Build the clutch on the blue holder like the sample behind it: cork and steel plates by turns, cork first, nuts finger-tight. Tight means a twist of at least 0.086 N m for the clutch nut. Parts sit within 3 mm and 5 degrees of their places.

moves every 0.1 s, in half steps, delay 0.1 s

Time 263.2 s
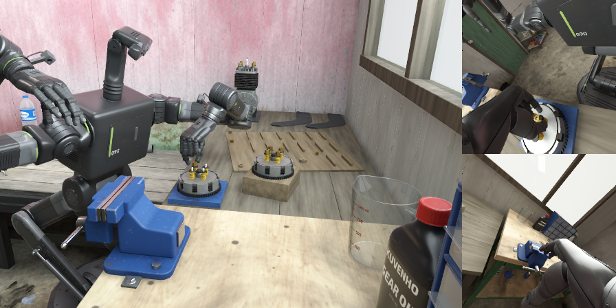C521 R408563459530594483582465454096t515488623i521606624m504606625r487607622l472604602e334587451 L471612535500600500579500561007t515469625i515438625m506457574r490460566l478461559e510596615

hold
hold
L498498502
hold
L498498502
L498498504
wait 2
L498498502
hold
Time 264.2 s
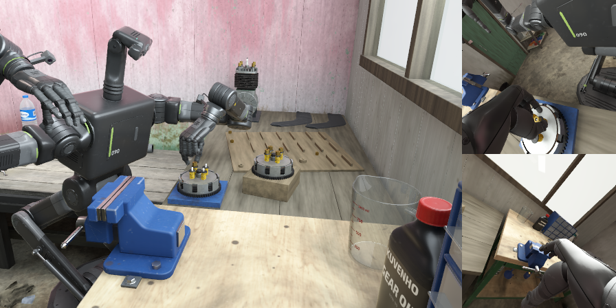C521 R408563459530594483582465454096t515488623i521606624m504606625r487607622l472604602e334587451 L471612535500600500579500561007t515469625i515437626m506457574r490460566l478461559e510596615

L494498492
L489498476
L496498466
L518498465
L537498480t495497499
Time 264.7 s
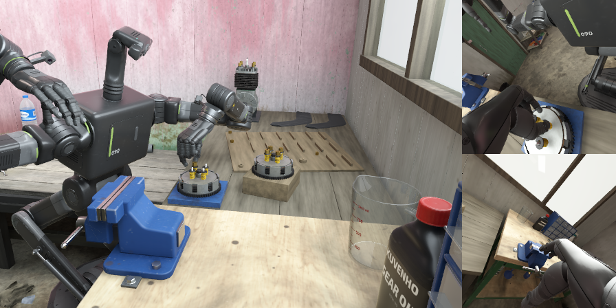C521 R408563459530594483582465454096t515488623i521606624m504606625r487607622l472604602e334587451 L471612530500600501579500561013t523475626i515437626m506457574r490460566l478461559e509596609

L544498504t491493498
L525498533t495494498e506500536
L500498548t500499500e504500546
L474498541e503500532
L455498520
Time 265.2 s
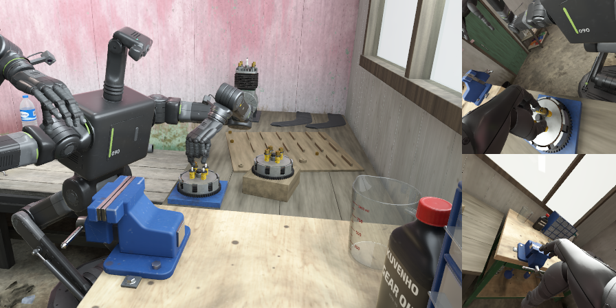C521 R408563459530594483582465454096t515488623i521606624m504606625r487607622l472604602e334588451 L476612534500600500579500561010t514469624i514431627m506456574r490460566l478461559e510596614

L462500494i501507498
L478498465i500502499
L504498458i499500500
L529498469
L544500490t493495499
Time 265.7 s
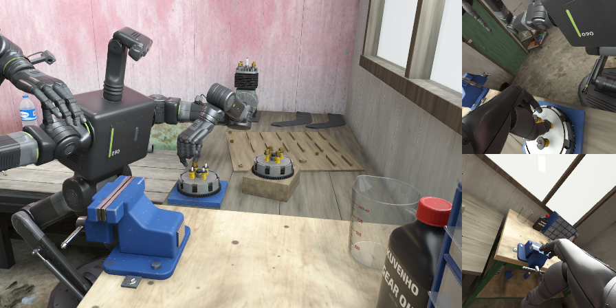C521 R408563459530594483582465454096t515488623i521606624m504606625r487607622l472604602e334588451 L472612530500600501579499561014t522476626i515437625m506456574r490460566l478461559e509595609

L539500516t491492498
L516498539t497497499
L488496549t500499500
L465498534t501501500i500501500e501496522
L454500510
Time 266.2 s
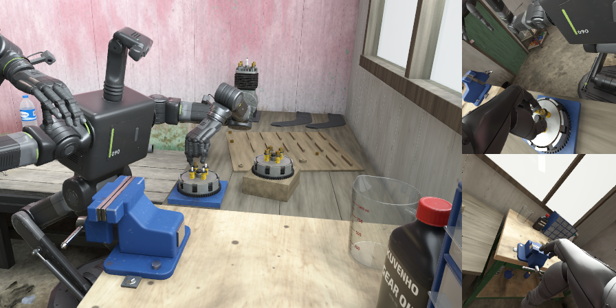C521 R408563459530594483582465454096t515488623i521606624m504606625r487607622l472604602e334588451 L474612535500600500579500561009t514469624i515433626m506456574r490460566l478461559e510596616

L467498481i501505499
L488498458i500501499
L516498459
L537498476i500499500
L544500500t491495499
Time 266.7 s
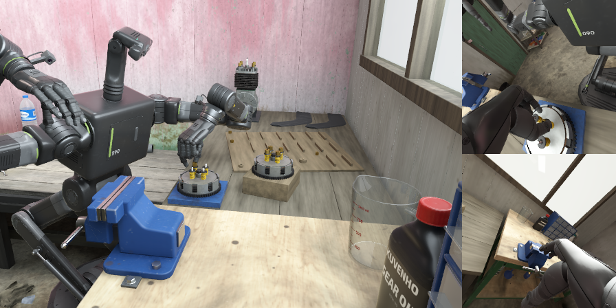C521 R408563459530594483582465454096t515488623i521606624m504606625r487607622l472604602e334588451 L473612529500600501579500561013t520475625i515437625m506456574r490460566l478461559e509595609

L529500527t493493499
L506498544t499498500
L478496545
L459498526t501501500
L456500498i501507499e499492486
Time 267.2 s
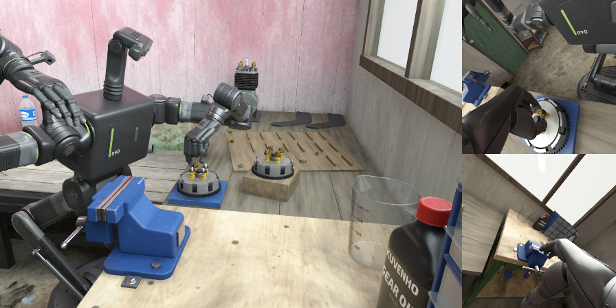C521 R408563459530594483582465454096t515488623i521606624m504606625r487607622l472604602e334588451 L473612536500600500579500561009t514469624i515435626m506456574r490460566l478461559e510597615

L475500471
L500498456i500501500
L525498467
L543498486
L540498510t491492499
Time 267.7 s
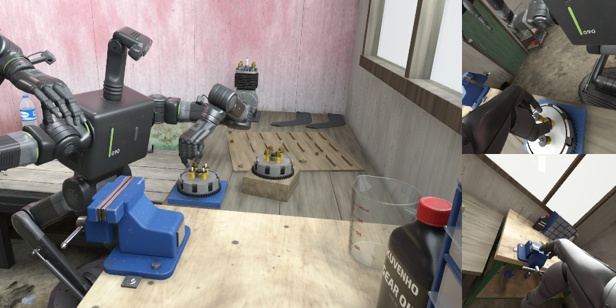C521 R408563459530594483582465454096t515488623i521606624m504606625r487607622l472604602e334588451 L474612529500600500579500561011t517473625i516437625m506457574r490460566l478461559e509595610

L522498537t496495499
L494498546t500499500
L468498537
L457500516
L461498486i501506499
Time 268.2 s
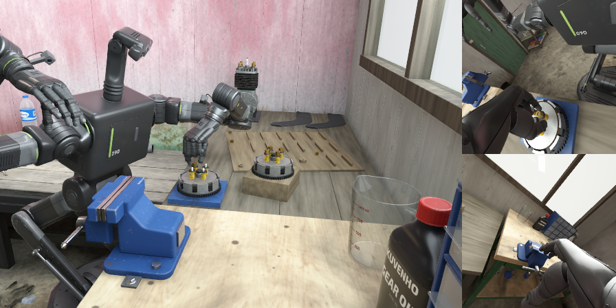C521 R408563459530594483582465454096t515488623i521606624m504606625r487607622l472604602e334588451 L472612536500600500579500561008t515469624i515436626m506457574r490460566l478461559e510597615

L482498465i500501500
L510498458e496490464
L533498473e497492484
L546498494
L537500518t490494499
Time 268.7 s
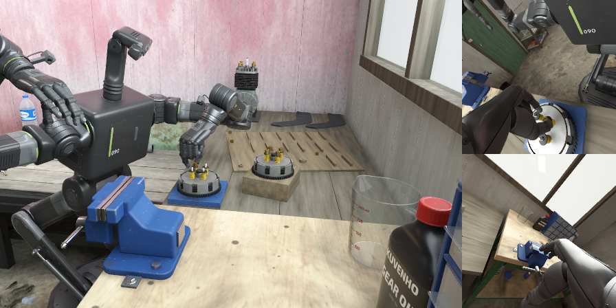C521 R408563459530594483582465454096t515488623i521606624m504606625r487607622l472604602e334587451 L474612529500600500579500561010t517472625i516437626m506457574r490460566l478461559e509595610

L512500542t496497499
L486498543t499499500
L465496526
L468498505t501501500i501507498
L491498486i500504499
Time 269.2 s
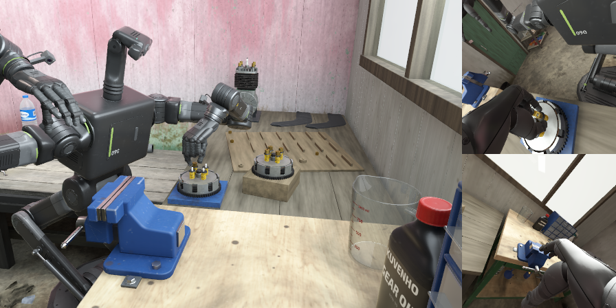C521 R408563459530594483582465454096t515488623i521606624m504606625r487607622l472604602e334587451 L472612535500600500579500561008t515469625i515436626m506456574r490460566l478461559e510596615

L507500482i500501500
L510498490
L502498498i500499500
hold
hold
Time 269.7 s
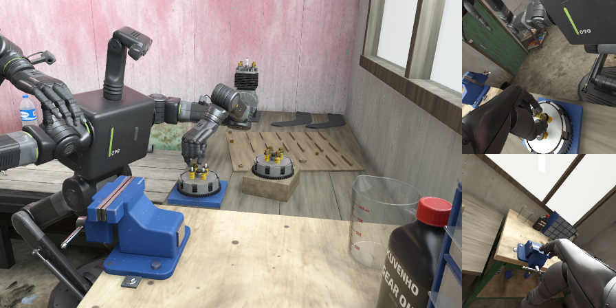C521 R408563459530594483582465454096t515488623i521606624m504606625r487607622l472604602e334587451 L473612532500600500580500561008t515470624i515437625m506456574r490460566l478461559e509596612

L503480514500494500500t500503500i500497500
L505466528500488500500
L512472554498478500500
L517492575500468500500e500494596
L520506589500460500500e493498618
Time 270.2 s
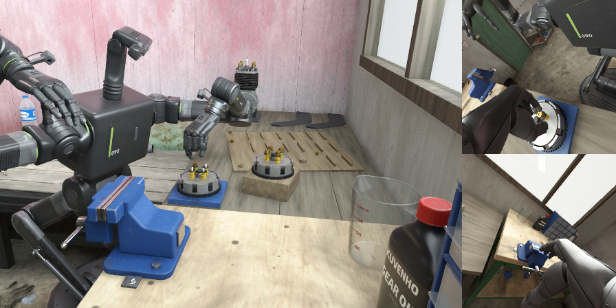C521 R408563459530594483582465454096t515488623i521606624m504606625r487607622l472604602e334587451 L475608541500600500570500571012t515473624i516434625m506456574r490460566l478461559e510594624

L520508593500458500500
L520508591500458500500
L520508591500458500500
L520508591500460500500
L522510593500460500500
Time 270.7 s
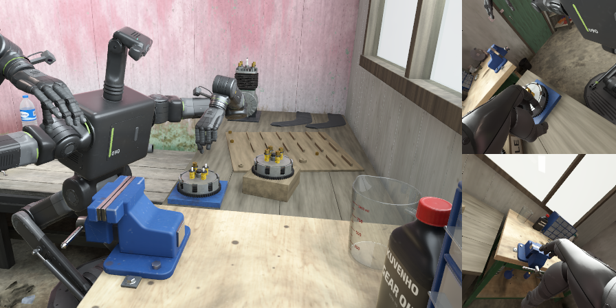C521 R408563459530594483582465454096t515488623i521606624m504606625r487607622l472604602e334588451 L480610561500600500543500590012t515473624i516434625m506456574r490460566l478461559e505595648

L522510591502460500500
L520510591502458500500
L520508591500458500500
L520510591500458500500
L522510591500458500500
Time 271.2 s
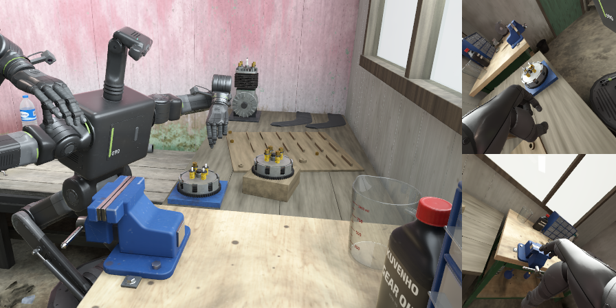C521 R408563459530594483582465454096t515488623i521606624m504606625r487607622l472604602e334588451 L486613586500600500505500600012t515473624i516434625m506456574r490460566l478461559e481592682

L522512591500460500500
L522512591500460502500
L520512591502458502500e376474554
L520512591502458500500e378480541
L522514591500458500500e381484529
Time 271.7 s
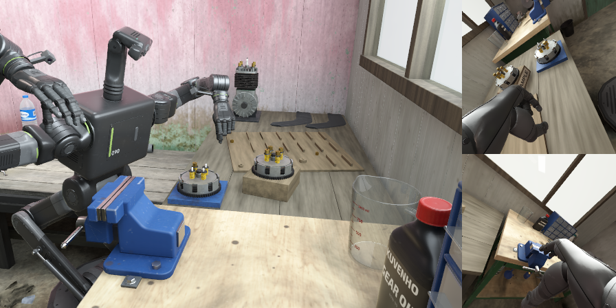C521 R408562459530594483582465454096t515488623i521606624m504606625r487607622l472604602e334588451 L491617609500600500470500595012t515473624i516434625m506456574r490460566l478461559e450585699

L524516591500458500500e387484521
L524514591500458500500
L522514591502458500500
L522516589502458500500
L522518589502458500500
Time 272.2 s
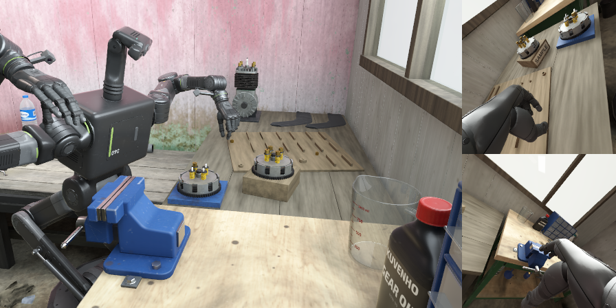C521 R407562459530594483582465454096t515488623i521606624m504606625r487607622l472604602e334588451 L497621631500600500438500578012t515473624i516434625m506456574r490460566l478461559e425581701

L524516589500460500500
L522516585500462500500e446496494
L520514579502464500500e460498494
L517516563502470500500
L512518544502478500500
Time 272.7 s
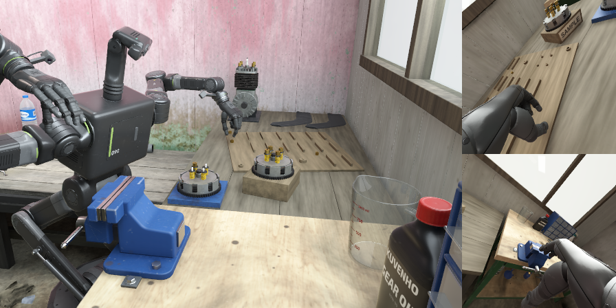C521 R407562459530594483582465454096t515488623i521606624m504606625r487607622l472604602e334588451 L502625652500600500416500555012t515473624i516434625m506456574r490460566l478461559e413580700

L507514522
hold
L502500500500500500500
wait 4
L504500496
hold
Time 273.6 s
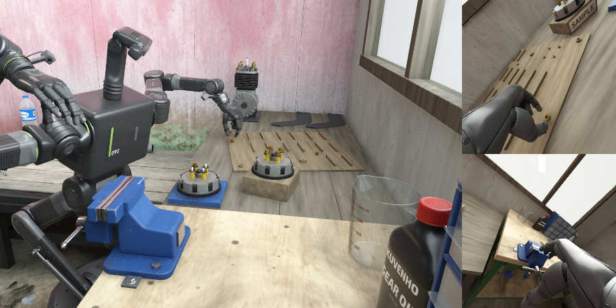C521 R407562459530594483582465454096t515488623i521606624m504606625r487607622l472604602e334588451 L503627655500600500414500551012t515473624i516434625m506456574r490460566l478461559e412579699

hold
hold
L500512500
L500524500500502500500
L502528500
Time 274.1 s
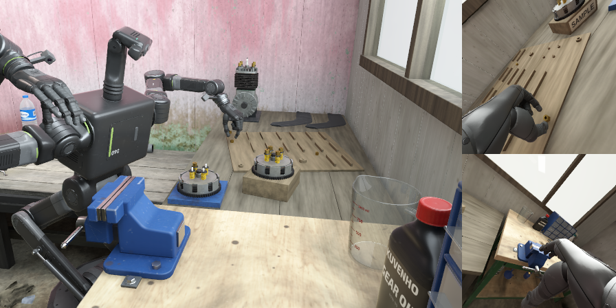C521 R407562459530594483582465454096t515488623i521606624m504606625r487607622l472604602e334588451 L503628654500600500414500551012t515473624i516434625m506456574r490460566l478461559e412579700

L502522500
L502512500
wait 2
Lt500497500i499502500
L500500498t500494500i500504500
Li500504500
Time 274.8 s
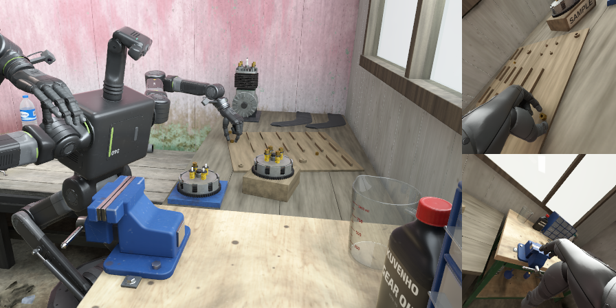C521 R407562459530594483582465454096t515488623i521606624m504606625r487607622l472604602e334588451 L503632654500600500414500551011t515472624i515435625m506456574r490460566l478461559e413579700

Lt500495500i500505500
Lt500496500i500505500
Lt500496500i501505500
Lt500500499i500501500
Lt501496498i501505498
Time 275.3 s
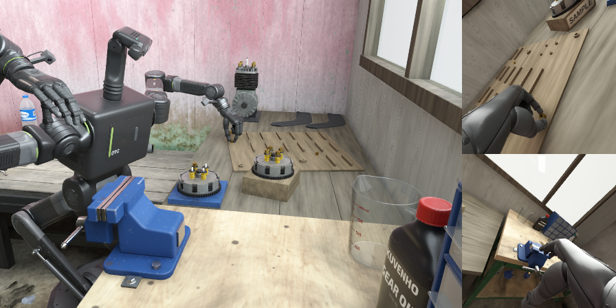C521 R407562459530594483582465454096t515488623i521606624m504606625r487607622l472604602e334588451 L503632654500600500414500551002t515466625i516440626m506457574r490460566l478461559e412579700

Lt501491497i501509497m500500497r500500498l501500498
Lt501488497i502511496r500500497
L502496500m500500497r500500497l501500497
L502484500m500500497r500500497
L504470496m500500497r500500497l501500498
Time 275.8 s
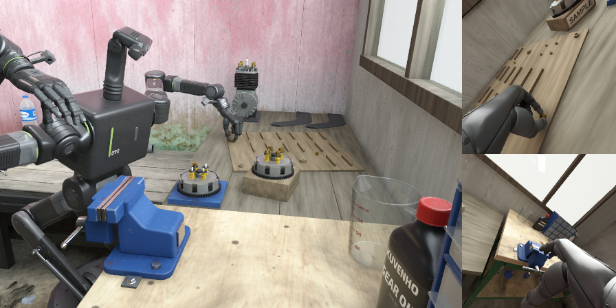C521 R407562459530594483582465454096t515488623i521606624m504606625r487607622l472604602e334588451 L503632654500600500414500551001t515465624i516442625m506456571r490460563l479461557e412579700

L511456479m500500497r500500497l500500498
L520448457500502500500
L531454429500504500500m500500497r500499497l500500498
L540464406500504500500e600494506
L545474394500504500500m500500497l500499498e620502501
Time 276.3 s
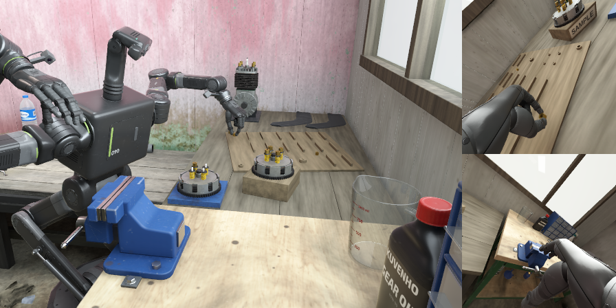C521 R407562459530594483582465454096t515488623i521606624m504606625r487607622l472604602e334588451 L507621644500600500415500553001t515465624i516442625m506456566r491460559l479461554e425577701

L545478392500504500500e630512494
L541480392500504500500m500499498r499499499e635524484
L537478390500504500500
L533480390500504500500t502489497m500499499r500499499l500499499
L529478389498504500500
